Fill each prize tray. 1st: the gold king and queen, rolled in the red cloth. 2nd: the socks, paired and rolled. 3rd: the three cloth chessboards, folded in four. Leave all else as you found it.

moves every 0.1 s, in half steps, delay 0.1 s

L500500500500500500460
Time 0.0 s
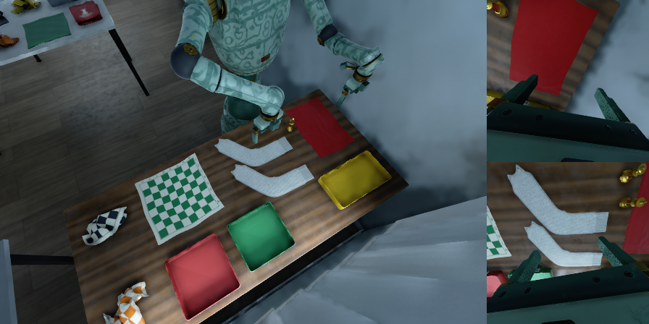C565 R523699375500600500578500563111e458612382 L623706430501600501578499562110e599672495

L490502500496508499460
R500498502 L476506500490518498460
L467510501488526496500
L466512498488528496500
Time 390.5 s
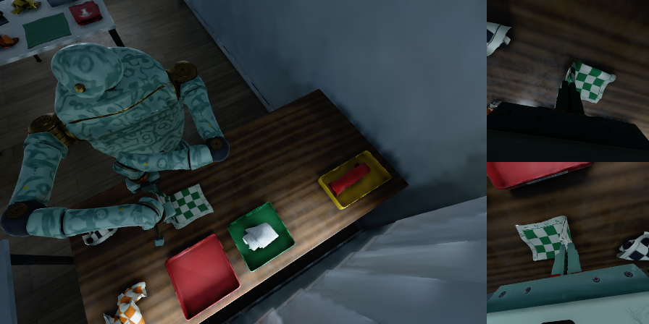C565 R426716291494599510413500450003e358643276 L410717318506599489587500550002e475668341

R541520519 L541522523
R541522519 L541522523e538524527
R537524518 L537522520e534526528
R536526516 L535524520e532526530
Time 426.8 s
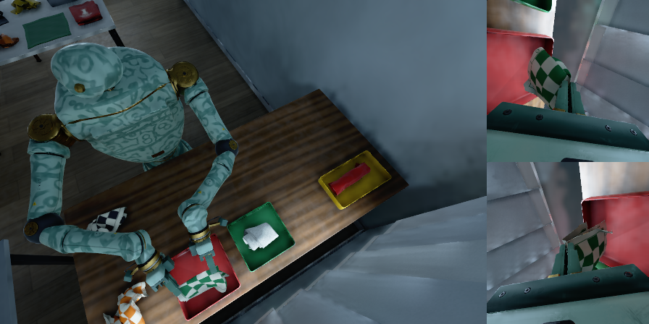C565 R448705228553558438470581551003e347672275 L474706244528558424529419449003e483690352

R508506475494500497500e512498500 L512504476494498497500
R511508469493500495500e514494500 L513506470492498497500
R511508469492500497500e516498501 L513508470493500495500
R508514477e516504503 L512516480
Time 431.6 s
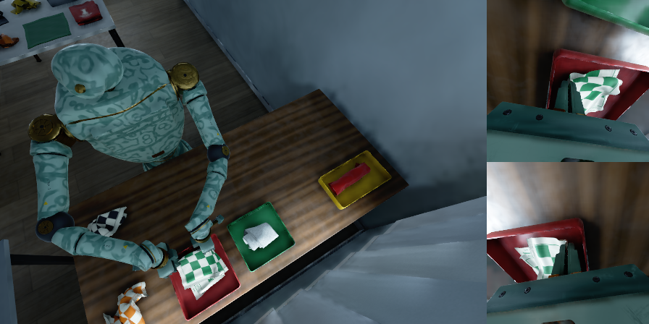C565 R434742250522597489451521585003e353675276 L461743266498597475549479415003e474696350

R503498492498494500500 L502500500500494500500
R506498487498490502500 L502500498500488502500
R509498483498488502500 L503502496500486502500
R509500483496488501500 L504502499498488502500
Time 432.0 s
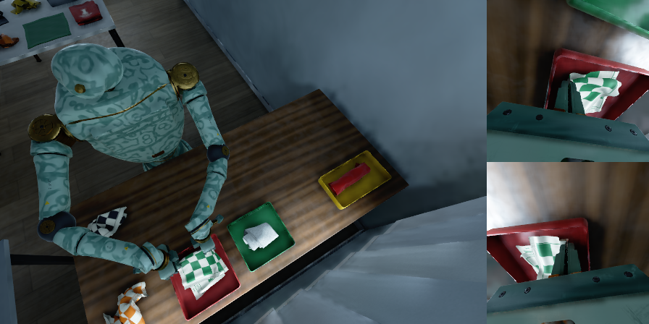C565 R435742248522597490445521581003e355674276 L461743265499597475555479419003e473696350

R509500483496488501500 L502502498498488502500
R511502486496488501500 L504502499498486502500
R511506486494488501500 L505504497498488502500
R511508486494488501500 L503506496498488502500
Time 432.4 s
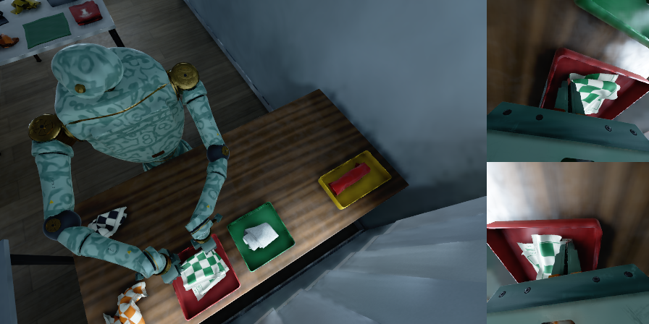C565 R438743245522597489438523575003e359675277 L461744264499596473562479424003e473697351

R509508485494490499500 L502506498498488502500
R508508487496490499500 L502506498498490500500
R505504493 L502504500498494500500
hold
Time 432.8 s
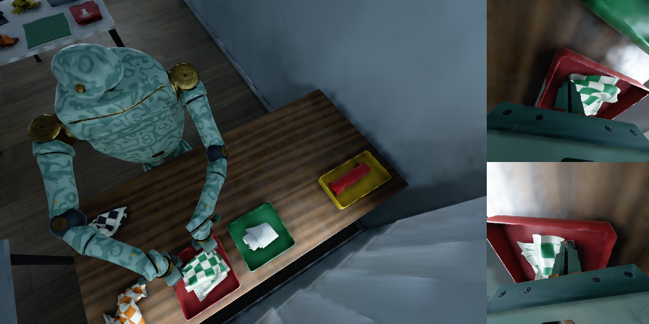C565 R439745242523597488434525571003e362676278 L461746264501596471567478429003e473698351

hold
hold
L502498500
hold
hold
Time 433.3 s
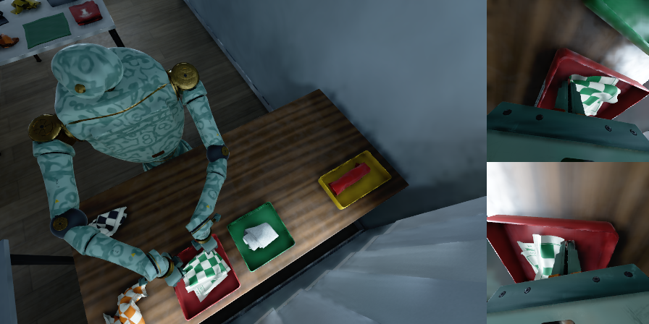C565 R439744242523597488434525570003e362676278 L462746264501596471567478429003e473698351

hold
hold
R498474500496504497500 L505474497495504495500
R498446500493508495500 L508446491488508490500
R498434500489510492500 L510434491486510487500
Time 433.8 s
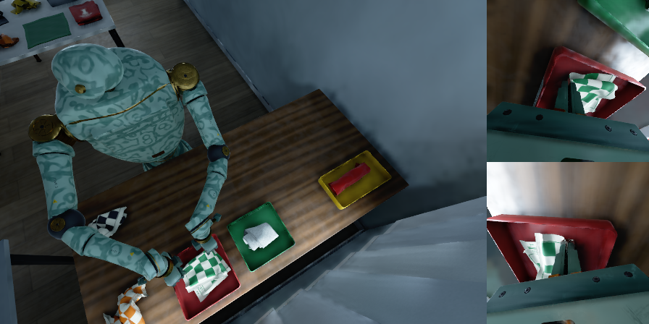C565 R439739242525596485436528572003e359673277 L462740263503594467564473428003e475697351

R500434500489510490500 L509436493488510488500e522480502
R500434502489510490500 L507436493489508490500
R499432504491508490500 L505434497491508490500
R497434508491508490500 L504434501493508491500
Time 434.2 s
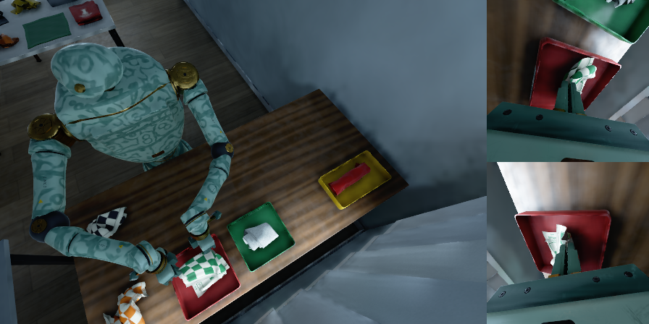C565 R439725243530592476444537573003e353667274 L464726261508591459556462426003e479693352

R496434510493508491500 L501434504493508491500
R496432512493508493500 L499434506493508493500
R496432513493508493500 L499434508493506493500
R495434519495506493500 L500436514497506493500
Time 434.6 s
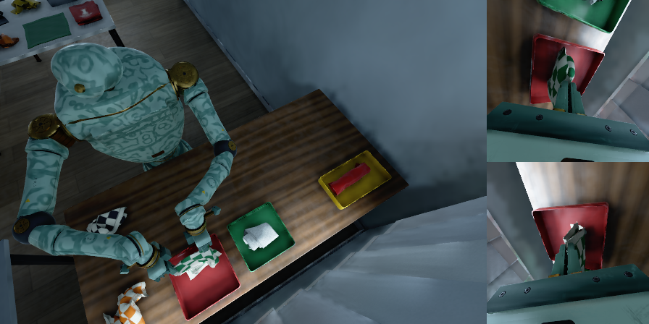C565 R438713245533589470449544574003e349662273 L464714262510588454550456426003e481690351

R491438527499506496500 L496442522501506496500
R490444537502506498500 L493444529502504498500
R489448543504504501500 L491448539504504501500
R486460548508502503500 L488462547506504501500
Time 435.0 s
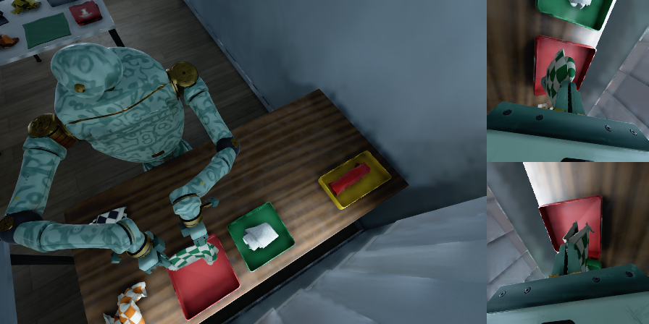C565 R436699252534588468454545577003e345654273 L463700268510588454546455424003e485684351

R485474554510502504500 L485476552510502504500
R482488558510502504500 L482490558511500506500
R481498562509500506500e492484501 L481498562511500506500
R481506564511500508500 L481506564513500506500
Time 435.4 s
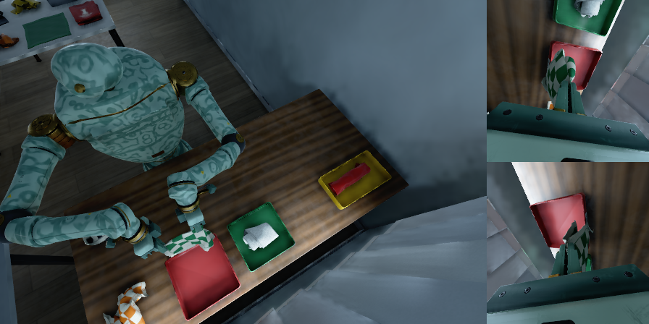C565 R433696264531591474454539580003e343650273 L459697280507591459546461421003e491682355

R482512560513500508500 L481514562513500506500
R485524554513500508500 L484526556515500507500
R485536550513500508500 L486538548515500509500
R486544544515500509500 L484546544514500511500e509524520
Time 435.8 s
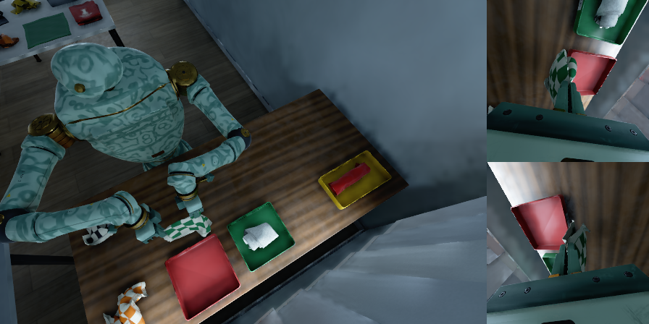C565 R429701276526595482452529583003e344652273 L456702292503595468548471417003e496682359

R485546540515500509500 L485548540517500509500e503528519
R484550536515500507500 L484550536517500509500e501526516
R482552534515500507500 L482552534515500509500
R480552533515500509500 L480552533515500509500
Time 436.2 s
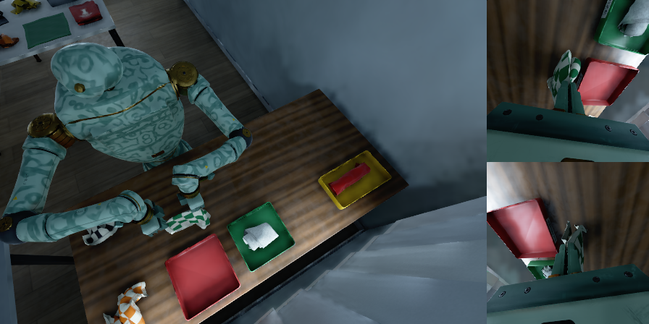C565 R427711283521597491451518585003e344656273 L453712299497597477550482415003e496686362

R480548535513500508500 L480548533513500508500
R478546537513500508500 L480548537513500508500
R478546537513500508500 L477546539513500506500
R477546539513500508500 L477546539513500506500e493530517
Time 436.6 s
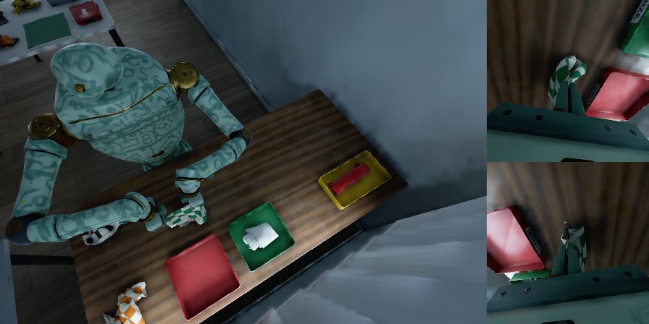C565 R422721290515599501450507586003e343663273 L449722306491599487550493414003e496692366

R477544541513500506500 L477546539513500508500e493534519
R475542542511500506500 L477544543511500508500e494532521
R472540544509500506500 L474540544509500506500e496528524
R472540546509500506500 L474540546510500504500e494528523
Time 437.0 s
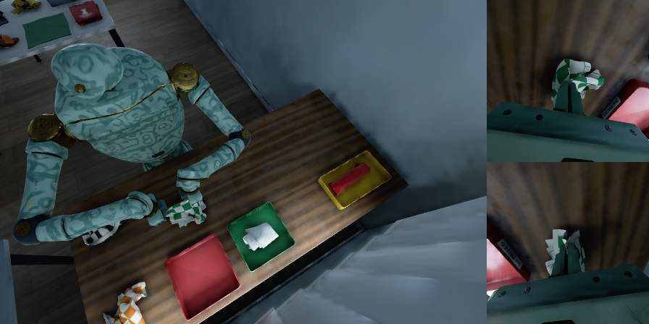C565 R417731299510599509450497586003e342669273 L444732315486599495550503414003e495699370

R474538546508500503500 L474540546508500503500
R472536548506500503500 L472538548506500503500
R469530552 L471532550
R469528554 L471528554
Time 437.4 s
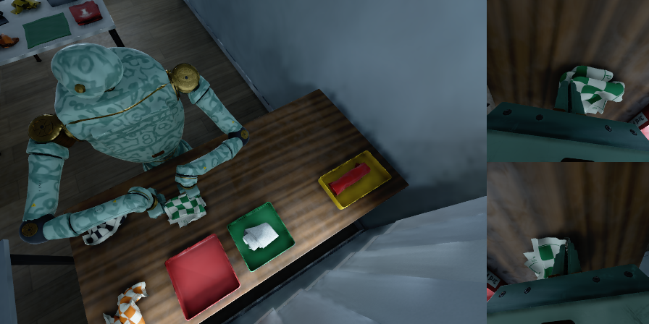C565 R410740311508599514450492586003e339677275 L437742326484599500550508414003e494706377

R471524552 L471524552
R481514531 L481514531
R492504511
L500500502
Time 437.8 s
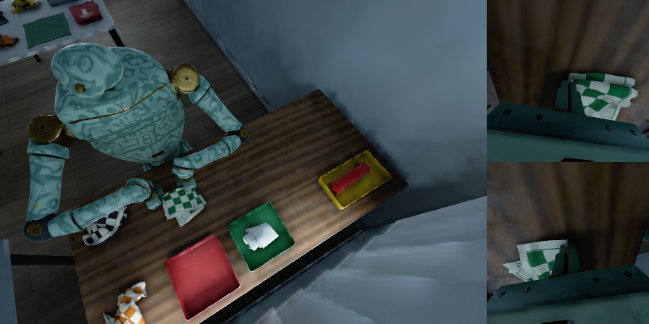C565 R406744318508599514450492586003e338681276 L433745333484599500550508414003e493709381

hold
hold
L500500500
R500500500500500500527 L500500500502500500527
hold
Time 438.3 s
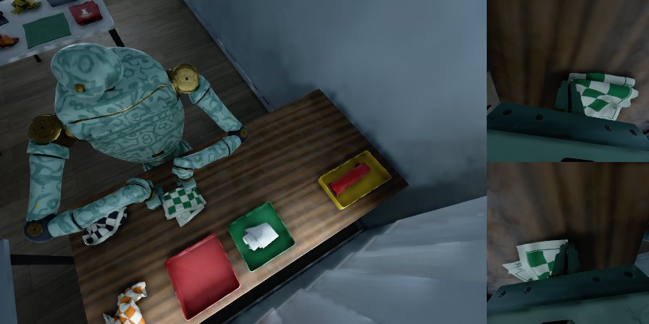C565 R406744318508599514450491586006e338681276 L433745333484599500550508414003e493709381

hold
hold
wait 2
R499478496496500497500 L498462498493490491500e508478477
R498456489493500495500 L499428496489478484500e516448452
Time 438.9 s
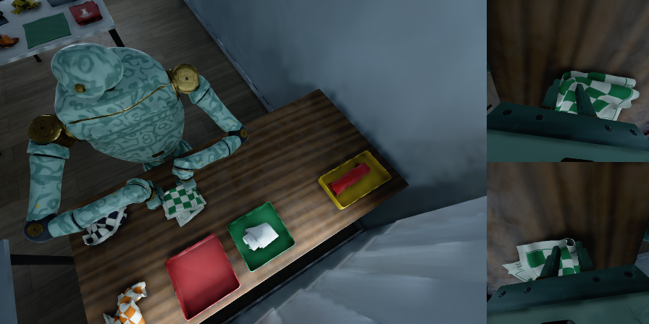C565 R406744318508599514450492586030e338680276 L433744333484599500551508415030e494707379

R496452485491500494500 L495442493492472488500
R495460483491500494500 L491476490499468496500
R491468480494502497500 L490492486500466500500
R488474478 L487494480500464500500
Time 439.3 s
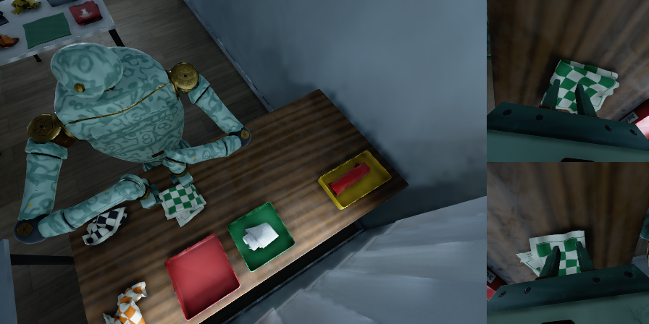C565 R405734314512599508450499587030e335674274 L432734331492599493569500428030e495699371

R484478473498504500500e474478498 L486494477500464500500
R481482468e468476499 L484494473500466500500
R478484464500504500500 L485496471500466500500
R476484460500504500500 L485498471500466500500e480494472
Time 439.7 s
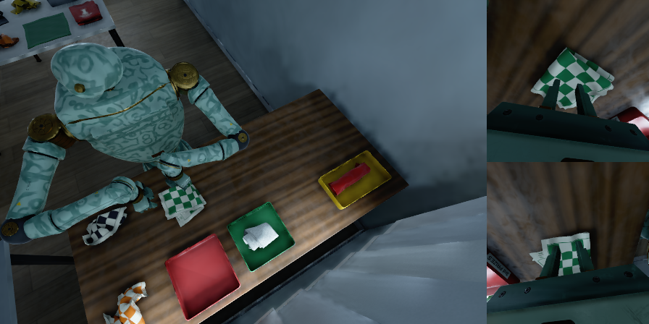C565 R402730309513599506452500588030e330670274 L429734327494599491584500446030e493697366

R473486457500504500500 L483498471500464500500e478496474
R473486455500504500500 L483496469500464500500
R473488455500506502500 L485496469500466500500
R475490453 L485500471500466500500
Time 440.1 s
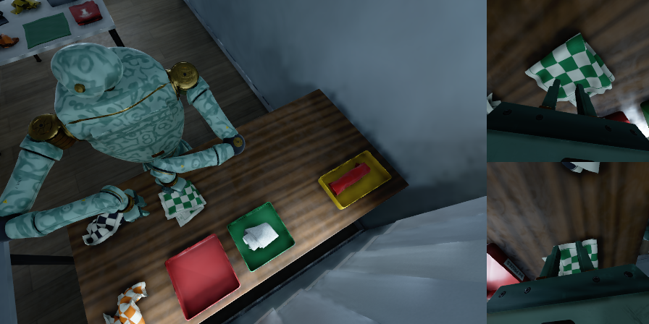C565 R397727299513599506455500589030e320667275 L426733320497599490595500470030e488695360

R479490454500504500500 L486500473500466500500
R481490456500504500500 L486498475500466502500
R485492457498504500500 L486500475500466502500e481494481
R489492460498506500500 L488502476500464500500e479496482
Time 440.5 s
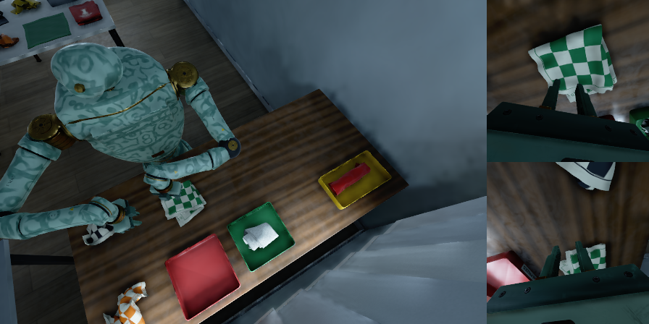C565 R392725288513599506458500591030e312664277 L422733313500600490600500498030e483691354

R493494460500506500500 L488504478500464500500e479496482
R497494459500506500500 L486504477500466500500
R501494458500508500500 L488508478502466500500
R503492456500508500500 L488508478502466500500
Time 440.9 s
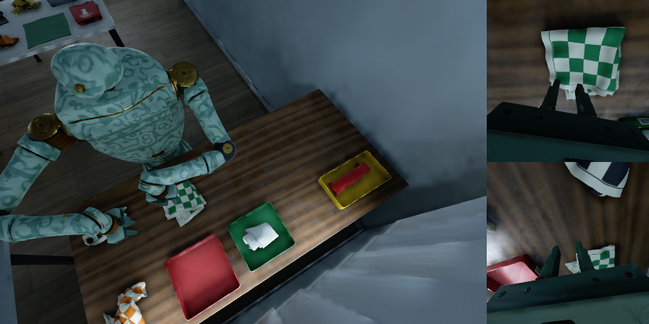C565 R391724279513599506462500593030e311663277 L419734308502600491597500525030e479690350

R506494454498506500500 L488510478500466502500
R506494454498506500500 L488510478500466502500
R508494453500508500500 L488512478500466500500
R512496453500508500500 L488512478500466500500e471504489
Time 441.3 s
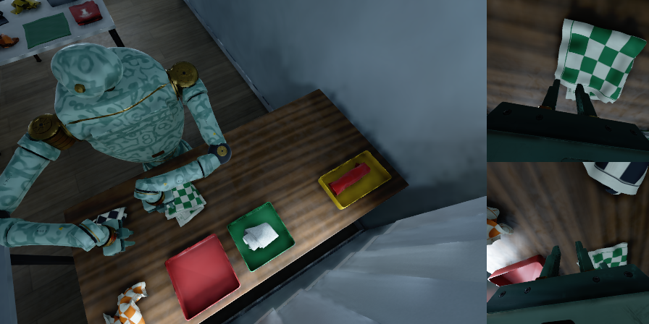C565 R392723270513599505466500594030e312663277 L417737303503600493589500546030e475689347

R514498452498506500500 L486514477502464502500
R516498456498506500500 L489514480502468502500
R511498473 L494508487500480500500
hold
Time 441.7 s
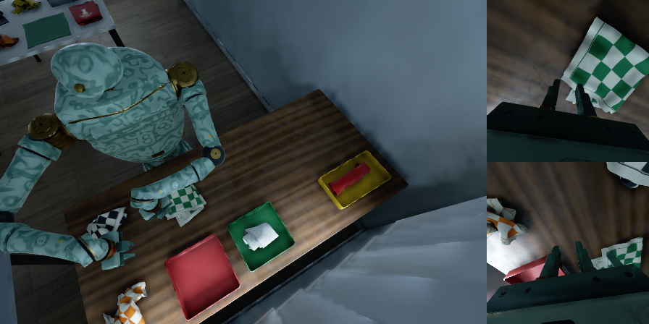C565 R395722260514599504471500596030e317663276 L415740298504600495574500568030e469690345

hold
hold
hold
hold
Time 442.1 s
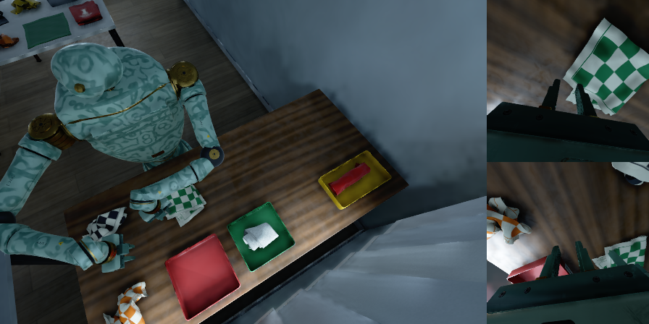C565 R395722259514599504472500596030e317663275 L414740298505600495572500570030e469690345

L500520498
L501540494
L499544496
L500536498
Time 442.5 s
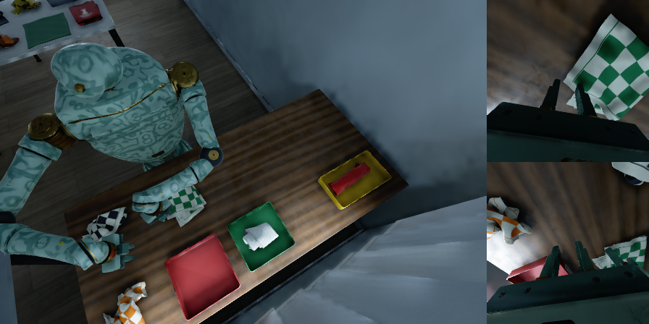C565 R395722259514599504472500596030e317663275 L414747297505600495572500570030e467693346

L500524500
R500498500 L500516502
L500510502
L500508502
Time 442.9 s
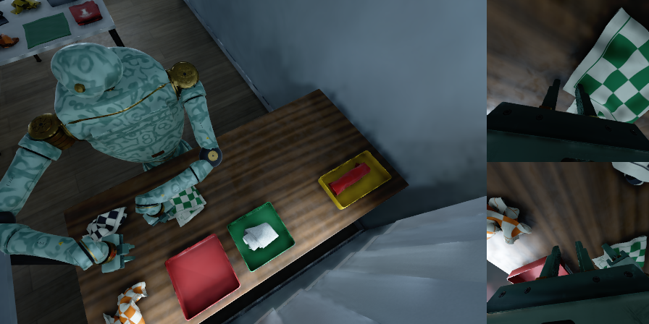C565 R395722259514599504472500596030e317662275 L415750297505600495572500570030e466695347

hold
hold
L500508502500500502497
hold
L500508500500500502497
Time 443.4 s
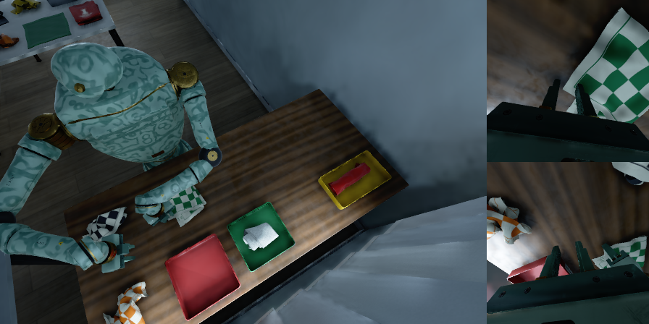C565 R395722259514599504472500596030e317663275 L415750297505600495572500569027e466695347

L498508500
L498508500498500502497
hold
L500508500500500502497
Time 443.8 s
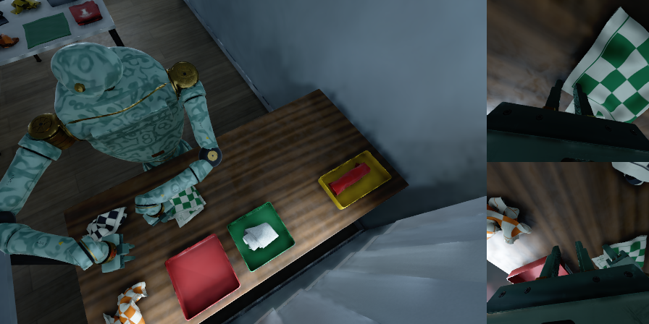C565 R395722259514599504472500596030e317663275 L415750297505600495572500569023e466695347

hold
L498508500500500500497
hold
L498508500498500502497
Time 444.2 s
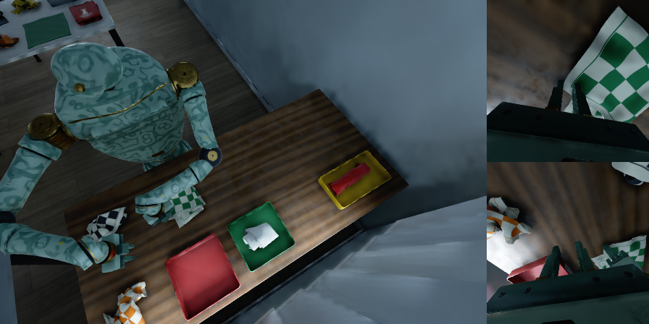C565 R395722259514599504472500596030e317663275 L415750297506600496572499569018e466695347

hold
L500508502500498502497
hold
L500508500500500502497
